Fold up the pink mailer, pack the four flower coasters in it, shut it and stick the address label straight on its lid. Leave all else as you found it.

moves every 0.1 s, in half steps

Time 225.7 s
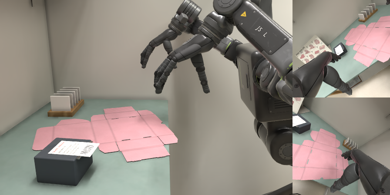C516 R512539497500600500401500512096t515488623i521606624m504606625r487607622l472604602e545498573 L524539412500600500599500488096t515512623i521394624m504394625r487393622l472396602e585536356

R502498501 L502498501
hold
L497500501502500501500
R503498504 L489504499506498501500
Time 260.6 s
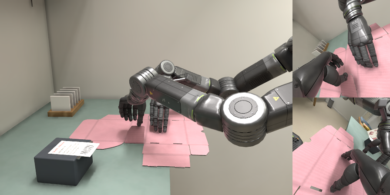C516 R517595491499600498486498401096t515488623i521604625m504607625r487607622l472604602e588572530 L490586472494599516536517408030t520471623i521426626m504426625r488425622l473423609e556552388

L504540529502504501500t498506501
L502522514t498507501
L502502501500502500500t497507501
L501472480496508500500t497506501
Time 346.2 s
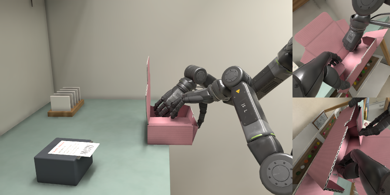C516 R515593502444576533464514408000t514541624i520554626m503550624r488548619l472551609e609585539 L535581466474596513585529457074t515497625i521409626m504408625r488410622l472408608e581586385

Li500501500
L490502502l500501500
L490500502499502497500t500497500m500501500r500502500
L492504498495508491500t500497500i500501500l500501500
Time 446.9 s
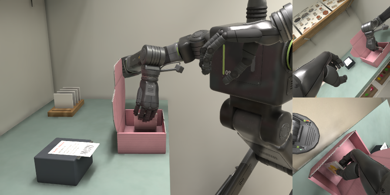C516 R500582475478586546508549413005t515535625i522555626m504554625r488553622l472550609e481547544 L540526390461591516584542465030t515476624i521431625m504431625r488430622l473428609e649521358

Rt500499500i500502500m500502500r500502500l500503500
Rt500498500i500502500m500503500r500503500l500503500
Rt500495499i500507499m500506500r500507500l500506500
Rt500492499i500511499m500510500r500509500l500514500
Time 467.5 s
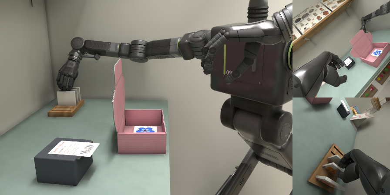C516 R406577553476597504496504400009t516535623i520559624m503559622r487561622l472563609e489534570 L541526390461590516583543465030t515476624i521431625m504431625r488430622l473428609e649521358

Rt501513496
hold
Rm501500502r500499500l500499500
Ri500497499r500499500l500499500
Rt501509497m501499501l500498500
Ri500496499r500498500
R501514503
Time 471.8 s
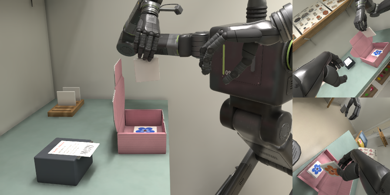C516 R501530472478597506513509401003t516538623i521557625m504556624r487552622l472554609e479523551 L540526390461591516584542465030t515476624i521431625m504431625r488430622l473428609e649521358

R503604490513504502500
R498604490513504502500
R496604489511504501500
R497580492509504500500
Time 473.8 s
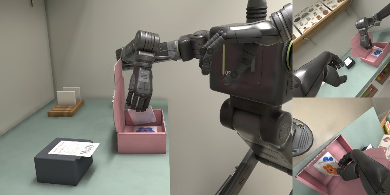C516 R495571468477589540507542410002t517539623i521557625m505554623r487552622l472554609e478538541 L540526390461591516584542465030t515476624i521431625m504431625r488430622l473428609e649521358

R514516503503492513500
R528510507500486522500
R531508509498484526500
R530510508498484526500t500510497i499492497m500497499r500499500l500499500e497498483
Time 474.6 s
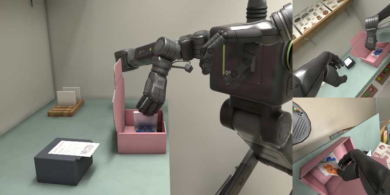C516 R501574469455582536509544411005t517537624i521559626m504555624r487553622l472555609e477539536 L540526390461591516584542465030t515476624i521431625m504431625r488430622l473428609e649521358

Rt500498500i500502500m500503500r500504500l500504500
Rt500494500i500506500m500506501r500508500l500507500
Rt499493500i500507499m500508501r500512500l500511500
Rt499493500m500508501l499510500
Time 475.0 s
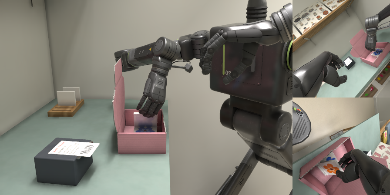C516 R501574469455582536509544411018t516531624i521565625m504562624r487562621l472564609e477539536 L540526390461591516584542465030t515476624i521431625m504431625r488430622l473428609e649521358

Rt499496501i500503500r500507500l500507500
Rt499498501
R498506508502502501500
R497514514506502501500
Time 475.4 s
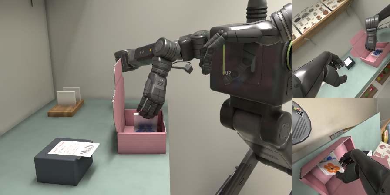C516 R501575470455581537508545411024t515528625i521568626m504566625r487567621l472568609e477540536 L540526390461591516584542465030t515476624i521431625m504431625r488430622l473428609e649521358

R498516517509502500500
R497516514508504497500i500499500
R497514501503512486500t500499500
R496512485499518475500i500499500
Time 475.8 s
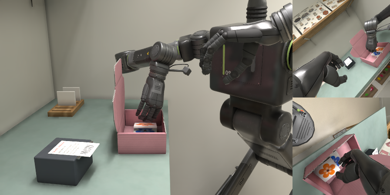C516 R500579471463582543506549413024t515528625i521567626m504566625r487567621l473569609e478541537 L540526390461591516584542465030t515476624i521431625m504431625r488430622l473428609e649521358

R494514475499520470500
R495520473499520470500
R496524476498520472500
R494524479498518477500
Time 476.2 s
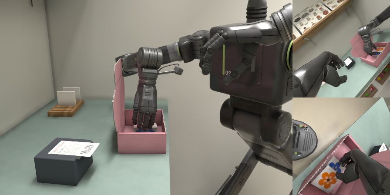C516 R500584465488588547504547412024t515527625i521566626m504566625r487567621l473569609e479544536 L540526390461591516584542465030t515476624i521431625m504431625r488430622l473428609e649521358

R496526485498516481500
R497526487498512486500
R499516479499508493500
R502498470
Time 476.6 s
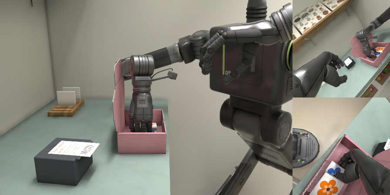C516 R500588461500588547501547412024t515527625i521566626m504566625r487567621l473569609e480548535 L540526390461591516584542465030t515476624i521431625m504431625r488430622l473428609e649521358

R503470475488500501500
R502448487478498500500
R503442504473500500500
R504446511471500499500
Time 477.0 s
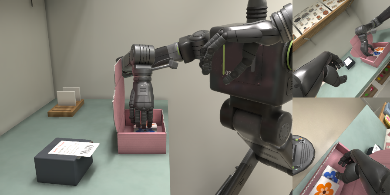C516 R501578458500595532501532405024t515527625i521566626m504566625r487567621l473569609e479546536 L540526390461591517584542465030t515476624i521431625m504431625r488430622l473428609e649521358

R505452513471500499500
R505456512473500500500
R504472506484500501500
R503490504
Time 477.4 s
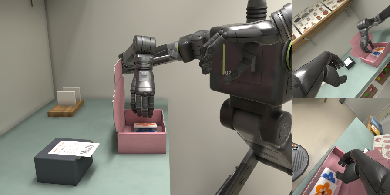C516 R501571459499598517501517402024t515527625i521566626m504566625r487567621l473569609e480543546 L540526390461591516584542465030t515476624i521431625m504431625r488430622l473428609e649521358

hold
hold
R497516538503500499500t500504500i500496500m500498501r500497500l500497500
R495532573507500499500t500505500i500495500m500496501r500495500l500495500
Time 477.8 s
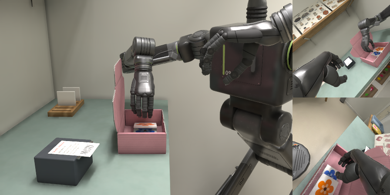C516 R501574464500598519501519402021t515528625i521565626m504565625r487566621l472567609e481543550 L540526390461591517584542465030t515476624i521431625m504431625r488430622l473428609e649521358

R495542582509502500500
R496548576509500500500t500506499i500497499m500499499
R499548553507500499500t500501500i500499500m500499500
R500544531504500500500
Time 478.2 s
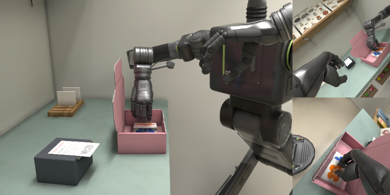C516 R500583478500597524501524403013t515534624i521561625m504563625r487562621l473564609e488541566 L540525391461591516583542465030t515476624i521431625m504431625r488430622l473428609e649521358

R500536513504500500500
R501524503
R501512489500500500500
R500502482
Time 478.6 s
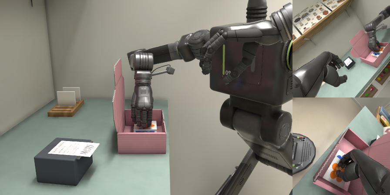C516 R500588478500597526501526403012t515532625i521558625m505560625r487562621l473564609e489543566 L540526390461591516584542465030t515476624i521431625m504431625r488430622l473428609e649521358

R500500478i500503501m499501500
R499500475i500504501
R499500475i500505501
R501500476
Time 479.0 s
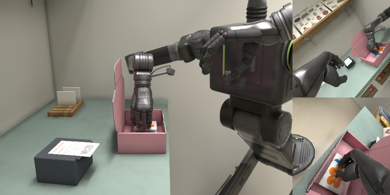C516 R500588473500597526501526403012t515532625i521559625m504561625r487562621l473564609e487545561 L540526390461591516584542465030t515476624i521431625m504431625r488430622l473428609e649521358

R501500476i500506501m500502501e489506472
R501500476
R501498476i500501500m500501500
R500496478i500498500m500499500
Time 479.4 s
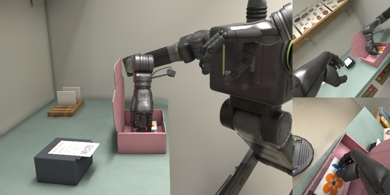C516 R500589468500597526501526403016t515532625i521564626m504562626r487562621l473564609e484547555 L540526390461591516584542465030t515476624i521431625m504431625r488430622l473428609e649521358

R500474482497500501500
R501446485496500500500i500498500
R501424476489500499500
R501416467485500499500
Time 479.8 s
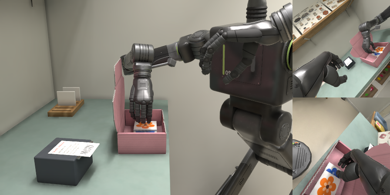C516 R500576462500598520501520402014t515532625i521561626m504561626r487562621l473564609e482545550 L540526390461591516584542465030t515476624i521431625m504431625r488430622l473428609e649521358

R502444479490500502500
R501478494
R500498500498500499500
hold
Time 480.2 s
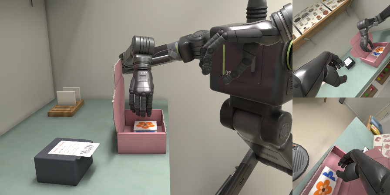C516 R500572460500599517501517401014t515532625i521561626m504561626r487562621l473564609e481544548 L540526390461591516584542465030t515476624i521431625m504431625r488430622l473428609e649521358

hold
R501498503
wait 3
R501500503
hold
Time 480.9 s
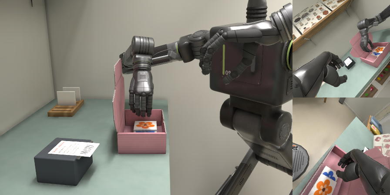C516 R500572460500599517501517401014t515532625i521561626m504561626r487562621l473564609e481544548 L540526390461591516584542465030t515476624i521431625m504431625r488430622l473428609e649521358

hold
hold
R502454514498498504500t500496500i500504500m500504500r500504500l500504500 Lt500505500i500495500m500495500r500495500l500495500
R502408528494496508500 Lt500511500i500489500m500489500r500489500l500489500
R499390533491496509500 Lt500516500i500484500m500484500r500487500l500484500
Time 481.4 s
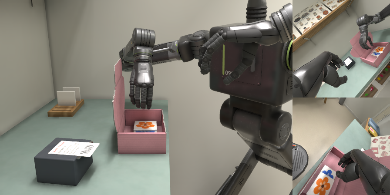C516 R500562463497599515502515401019t515530625i521564626m504564626r487565621l473566609e480539550 L540526390461591516584542465038t515480624i521426625m504426625r488425622l473423609e649521358

R496394536493498505500 Lt500518500i500482500m500482500r500485500l500484499
R489394537496498505500 Lt500519500i500482500m500482500r500482500l500486496
R482398536496498503500 Lt500517500i500484500m500483500r500484499l500489495
R473400538496498503500 Lr500487499l499490496
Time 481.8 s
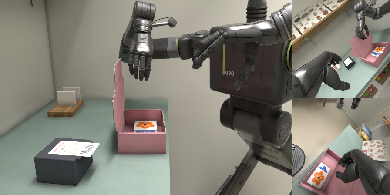C516 R498540470493599510503510401022t515528625i521565626m504565626r487566621l473568609e480529553 L540526390461591516584542465083t515502625i521404625m504404626r488405622l473407608e649521358

R462404541497498501500e504456515 L499500506i500495500l499493497
R446416542497500501500 L489512528497496496500r500497500l499495498
R431430544 L475524555497494492500
R415450545498500499500 L466534574496492489500
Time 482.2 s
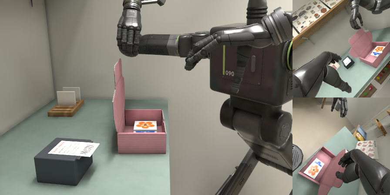C516 R487521479492599508503508400022t515528625i521565626m504565626r487566621l473568609e481522557 L538528396463592515586540467094t515508624i521399625m504398626r488398621l472400604e645521357

R406472545499500497500 L460542585495490488500
R401494547 L459544589495488488500
R402508545501502498500 L459542587496488489500
R406520547 L462540586496488489500e385488503
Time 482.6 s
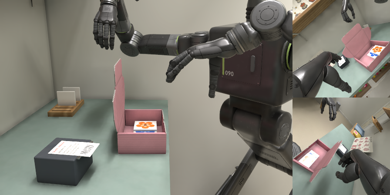C516 R468519488494600507503507400022t515528625i521565626m504565626r487566621l473568609e483523560 L530537412470595509591531472094t515508624i521399625m504398626r488398621l472400605e624519355

R410528547503502499500 L462540586496488489500e378488513
R414534552 L461542588496488489500e372492524
R417540555502502501500 L462542586497490487500
R422542560504502500500 L464542587497490487500
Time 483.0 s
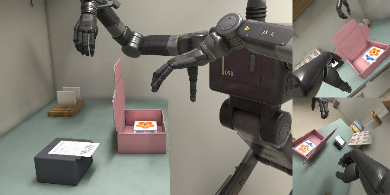C516 R445527500496600508502508400022t515528625i521565626m504565626r487566621l473568609e484525563 L520548433480598504596521480094t515507624i521399625m504398626r488398621l472400605e596517360

R428544560 L464542587499488488500
R433544563505502503500 L462542586499488488500
R437546569505502503500 L463542584498490490500e398504577
R441546574505502503500 L463542584498490490500
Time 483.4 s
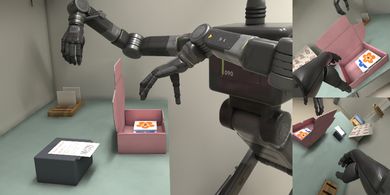C516 R429537515496599511501511401022t515528625i521565626m504565626r487566621l473568609e485526564 L511558452489599502599512488094t515507624i521399625m504398626r488398621l472400605e571519374

R447546576506500505500 L463542584499488488500
R452544579508500506500 L463542584499488488500
R455546583508502506500 L463544584499490488500
R459544583507500508500 L463544584499490488500e443514597
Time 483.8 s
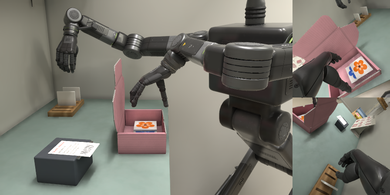C516 R419547530494599515500516401022t515528625i521565626m504565626r487566621l473568609e485527565 L503567468497600500600503495094t515507624i521399625m504398626r488398621l472400605e554523394

R465544585508500511500 L466538579501490489500
R469542590507500512500 L481522548501494494500
R473542591509500513500 L497506516
R477542591508500515500
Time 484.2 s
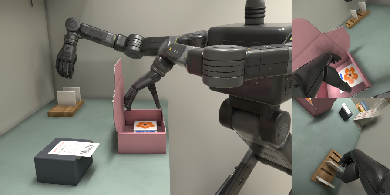C516 R409559553485597521498521402022t515528625i521565626m504565626r487566621l473568609e486527567 L497574482504600500600496501094t515507624i521399625m504398626r488398621l472400605e548524406

R481538584508498515500
R491522556506500510500
R498506517
hold
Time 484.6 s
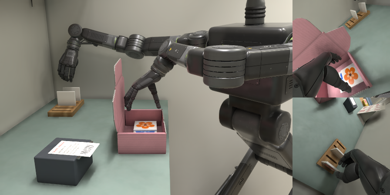C516 R405565565479595525497524403022t515528625i521565626m504565626r487566621l473568609e487527568 L497574482504600500600496501094t515507624i521399625m504398626r488398621l472400605e548524406

R504496497
hold
hold
R505496498 L503498499
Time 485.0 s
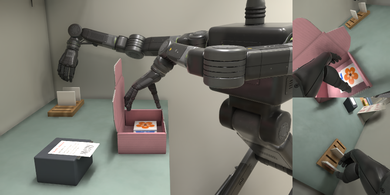C516 R405564564479595525497525403022t515528625i521565626m504565626r487566621l473568609e487527568 L497574481504600500600496501094t515507624i521399625m504398626r488398621l472400605e548525406

R506494496
L502498496
hold
hold
hold
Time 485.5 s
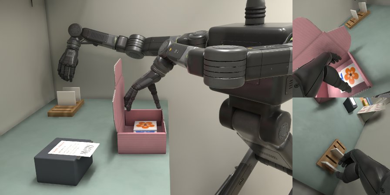C516 R406564564479595525497525403022t515528625i521565626m504565626r487566621l473568609e487527569 L497574481504600500600496501094t515507624i521399625m504398626r488398621l472400605e548525406

L504520502
L504542502
L503550499e501542507
L503548499e504556506
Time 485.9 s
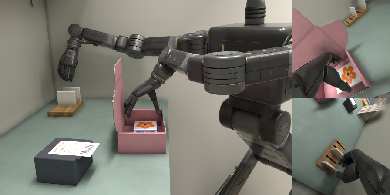C516 R406564564479595525497525403022t515528625i521565626m504565626r487566621l473568609e487527569 L497581481504600500600496501094t515507624i521399625m504398626r488398621l472400605e549530406

L503544499e505562507
Re503494504 L503536499e507556508
L503528499e509546509
L503522499e507534508
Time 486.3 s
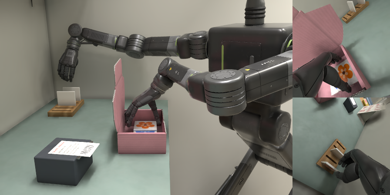C516 R406564564479594525497525403022t515528625i521565626m504565626r487566621l473568609e487527569 L497589481504600500600496501094t515507624i521399625m504398626r488398621l472400605e550542407

L503512499e504518506
hold
hold
Lt500501500i500503500m500502500r500503500l500503501
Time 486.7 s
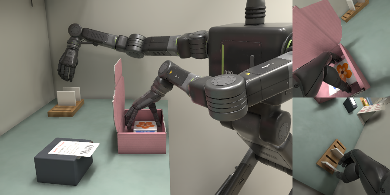C516 R406564564479595525497525403022t515528625i521565626m504565626r487566621l473568609e487527569 L497592481504600500600496501094t515508624i521399625m504398626r488398621l472400605e551544407

Li500508500m500508500r500509500l500504502
Li500511500m500511500r500512500l500505502
Lt500497501i500499500m500499500r500504500l499500500
Lt500490502i500500501m500499500r500502500l500502501
